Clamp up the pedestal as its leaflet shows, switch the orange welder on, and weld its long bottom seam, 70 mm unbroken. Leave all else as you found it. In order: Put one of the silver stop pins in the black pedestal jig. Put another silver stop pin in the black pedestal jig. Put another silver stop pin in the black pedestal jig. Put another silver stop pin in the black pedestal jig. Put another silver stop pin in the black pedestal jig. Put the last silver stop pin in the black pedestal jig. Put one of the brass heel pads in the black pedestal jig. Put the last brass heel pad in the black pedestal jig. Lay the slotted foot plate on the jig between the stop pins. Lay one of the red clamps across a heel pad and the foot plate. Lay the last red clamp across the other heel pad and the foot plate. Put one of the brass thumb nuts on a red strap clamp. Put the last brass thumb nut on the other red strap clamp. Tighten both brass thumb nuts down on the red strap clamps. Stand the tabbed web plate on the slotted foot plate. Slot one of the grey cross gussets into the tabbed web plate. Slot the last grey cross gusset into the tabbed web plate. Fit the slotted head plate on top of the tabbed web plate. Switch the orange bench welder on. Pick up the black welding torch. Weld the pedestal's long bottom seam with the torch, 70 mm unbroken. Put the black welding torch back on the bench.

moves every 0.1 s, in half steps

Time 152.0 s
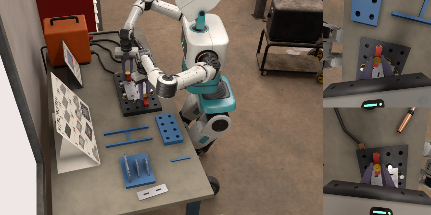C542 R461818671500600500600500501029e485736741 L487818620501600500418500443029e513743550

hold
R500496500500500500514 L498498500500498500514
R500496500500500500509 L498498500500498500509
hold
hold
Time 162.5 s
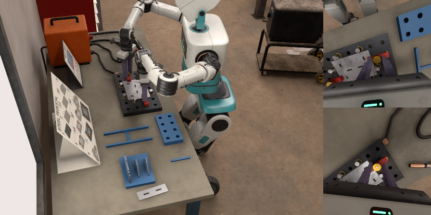C542 R461817671500600500538500592038e485740742 L487818620500600501520500402038e514740550

R500500500500392500500 L500500500500392500500e501488504
R500500500500392500500 L500500500500392500500
R500500500500392500500 L500498500500394500500
R500500500500392500500 L500500500500394500500e501488504
R500500500500392500500 L500500500500392500500
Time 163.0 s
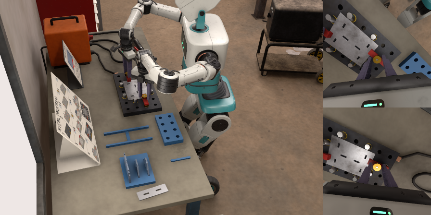C542 R461817671500600500441500580038e484744742 L487818620499600500594501466038e515738551

R500500500500392500500 L500500500500392500500
R500500500500392500500 L500500500500392498500e501488504
R500500500500392500500 L500500500500394498500
R500500500500394500500 L500500500500394500500e501486506
R500500500500394500500 L500500500500392500500
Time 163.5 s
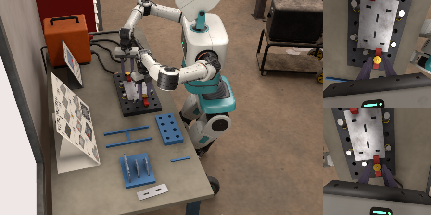C542 R461817671500600500400500491038e484747743 L487818620500600500578500562038e515735552

R500500500500392500500 L500500500500392500500
R500500500500392498500e500502500 L500500500500394500500e501484506
R500500500500392500500 L500500500500394500500
R500500500500392500500 L500498500500392500500
R500500500500392500500 L500498500500392500500e503486506
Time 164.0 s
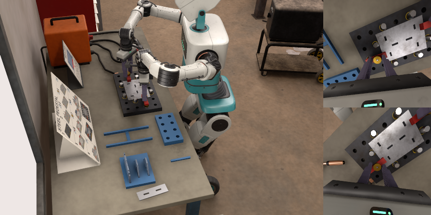C542 R461817671500600500456500410038e483748743 L487818620500600500487500599038e515731553

R500500500500392500500 L500500500500394500500
R500500500500392500500 L500500500500394500500e503484506
R500500500500392500500 L500500500500392500500
R500500500500392500500 L500500500500392500500e503482506
R500500500500392500500 L500500500502394500500
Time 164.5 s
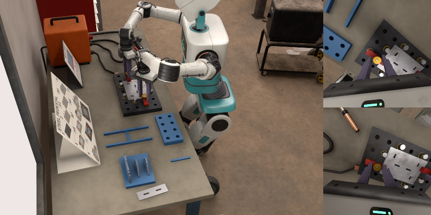C542 R461817671500600500555499416038e483750743 L487818620500600499409501541038e516727555

R500500500500392500500 L500500500500394500500
R500500500500418502500 L500500500500418500500e503484508
R500500500500462502500 L500500502500460500500
R500500500500490500500
hold
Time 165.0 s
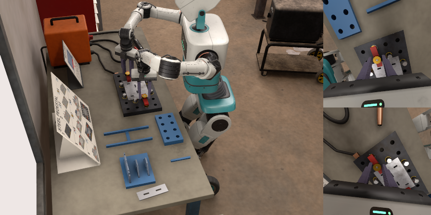C542 R461817671500600500588500452038e483751743 L487818620501600500400501494038e516724556

hold
R500500500500500500478 L500500500500500500478
hold
hold
hold
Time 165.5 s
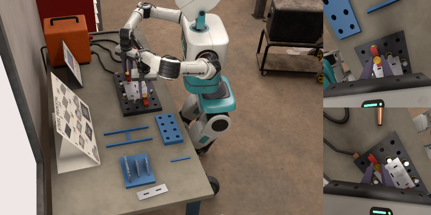C542 R461817671500600500588500452027e483752743 L487818620501600500400501494027e516724556

hold
hold
R500500500500526500500 L500500500500526502500
R500500500500570500500e500492498 L500500500500568502500
R500500500500598500500 L500500500500598500500
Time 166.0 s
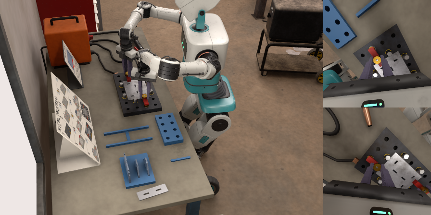C542 R461817671500600500566500425027e483751743 L487818620501600499404501528027e516725556

R500500500500606500500 L500500500500606500500
R500500500500608500500 L500500500500608500500e503516490
R500500500500608500500e502488500 L500500500502608500500
R500500500500608500500 L500500500502608500500
R500500500500608500500 L500500500500608500500
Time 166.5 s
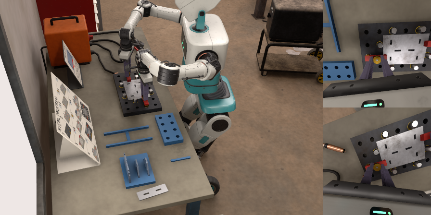C542 R461817671500600500470500405027e483749743 L487818620500600499474501597027e515730554

R500500500500608500500 L500500500500606500500e499512494
R500500500500608500500 L500500500500606500500
R500500500500608500500 L500500498500608500500e501510494
R500500500500608500500 L500500498500608500500
R500500500500608500500 L500500498500608500500
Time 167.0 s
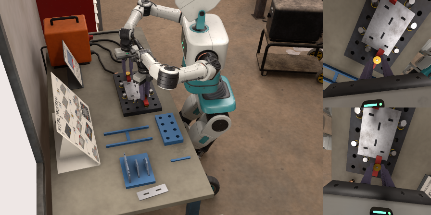C542 R461817671500600500403500476027e483747743 L487818620499600500569501573027e515734552

R500500500500608500500 L500500498500608500500e499510496
R500500500500608500500 L500498498500606500500
R500500500500610500500 L500498498500606500500
R500498500500610500500e502486500 L500498498500608500500e500510498
R500498500500610500500 L500498498500608500500
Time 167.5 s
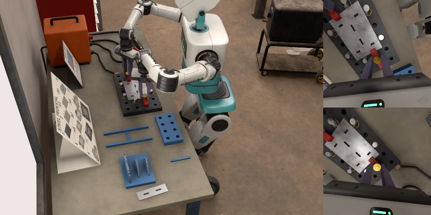C542 R461817671500600500428500570029e484745742 L487818620500600500598500480027e515737551

R500498500500612500500 L500498498500610500500
R500500500500614500500 L500498498500612500500e500508498
R500500500500612500500 L500498500500612500500
R502500500500610500500e504482499 L500500502498610500500
R500500500500610500500 L500500500500610500500
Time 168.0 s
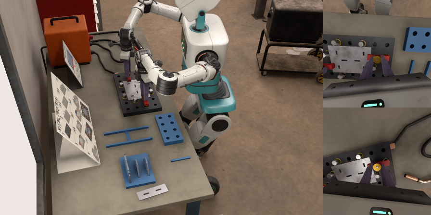C542 R461817671500600500524500597030e484742742 L487818620500600500534500406028e514740551

R500500500500612500500 L500500500500610500500e500506498
R500500500500610500500 L500500500500610500500
R500500500502610500500 L502500500500610500500e500506498
R500500500502610500500 L500500498502610500500
R500498500500612500500 L500500498500610500500
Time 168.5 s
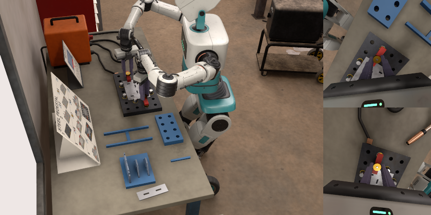C542 R461817671500600500596500529029e485738741 L487818620500600500437500422030e514742550

R500498500500586500500 L500500498500586500500e500506498
R500500500500540500500 L500500498500542500500
hold
hold
hold
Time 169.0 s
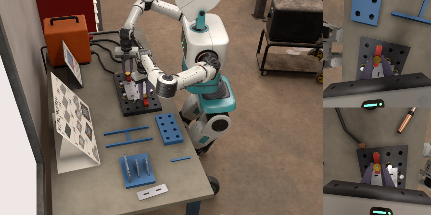C542 R461817671500600500600500502028e485737741 L487818620500600500418500443028e513743550

hold
hold
R500504502
hold
hold
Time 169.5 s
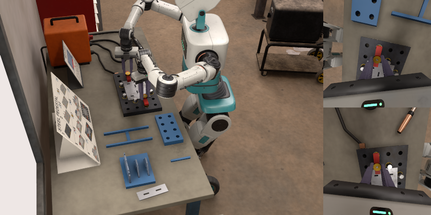C542 R461817671500600500600500502028e485737741 L487818620500600500418500443028e513743550

R500504502500502500514 L500500498500500500514
R500504502500502500512 L500500498500500500512
hold
hold
hold
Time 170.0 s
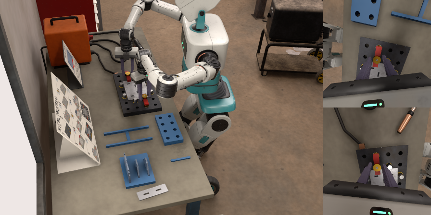C542 R461818672500600500600500501040e485737741 L487818620500600500418500443040e514743550

hold
R503486504 L499488494
R506458517 L497462478
R511442535500488500500 L496452460500486500500
R516454554500464500500 L494468442500456500500e546488467
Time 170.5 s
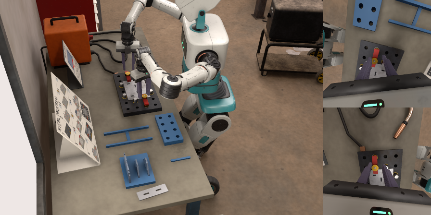C542 R463809677499600499600501509040e488733746 L486810614500600500423500436040e518741547

R520468572502446500500 L490486427500434500500
R524472585502442498500 L490492413500428500500
R527470591500442498500 L490494400500428500500
R527472593500442500500 L487494397498430498500
R527472593502444500500 L487492397498430498500
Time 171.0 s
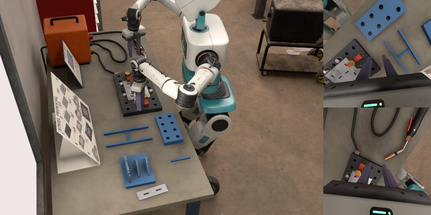C542 R470801701499600499580501559040e498734768 L483808588501600501480501402040e534744536

R527472593502444498500 L487492397498430500500e553508478
R527472593502442498500 L487494397498430500500
R528472595502442500500e566512565 L487494397498430500500
R527472593502444500500 L487494397498430500500
R527472593502444500500 L487492397498430500500
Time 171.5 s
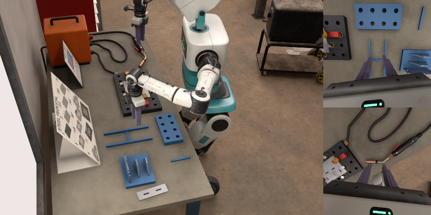C542 R478793726499600499538501592040e516738788 L479806559500600501546501411040e547748530

R527474591502442498500 L487494397498430500500
R524476585502438498500 L487494397498430500500
R521482574502444500500 L487494397498430500500
R517496562502466500500 L487494397498430498500
R512506545502486498500 L487494397498430498500e486490504
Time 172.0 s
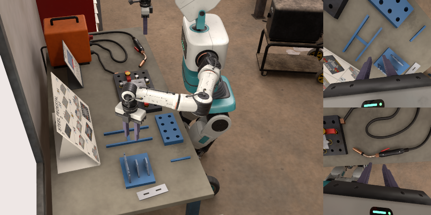C542 R485789746499600499494501600040e533746798 L475805531501600501592500461040e549749530

L486492399498430500500e485486506
R501502504 L486492403496430503500
R500500500 L487496411496428501500
L489502425498438500500
L490512441498464500500
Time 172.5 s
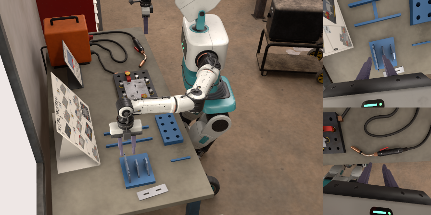C542 R485790748500600500494500600040e534748798 L472804507500600501598500522040e543747532

L492514459498484500500
L495508480
hold
L498500500
hold
